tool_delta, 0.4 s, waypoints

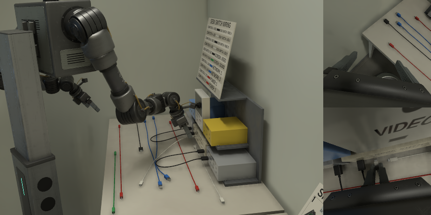R 107 640 1605, 42 91 5, 11 0 -99, 11. L -412 557 1873, 49 79 38, 62 0 -79, 110. Base. Camera 1486, -1 29 96, 100 5 0

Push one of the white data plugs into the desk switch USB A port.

R512500506500500500489 L500500500 B500500500
